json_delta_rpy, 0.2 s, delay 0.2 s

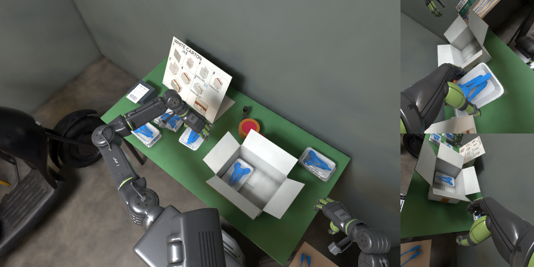R 422 -274 269, 0 1 -100, 50 87 1, 71, tips 15 4 124, 21 89 126, 4 90 125, -13 91 122, -28 92 108. L 429 340 229, 11 8 -99, -8 99 8, 96, tips 15 11 123, 21 -105 124, 4 -103 125, -13 -104 122, -27 -95 107. Base. Camera 47 -91 1311, 32 34 -89, 63 -77 -7

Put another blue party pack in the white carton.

{"right": {"grip": 0.75}, "left": {"position": {"x": 5.7, "y": -52.8, "z": 9.6}, "rotation": {"roll": 0.1, "pitch": 0.1, "yaw": -0.9}, "grip": 0.88}}
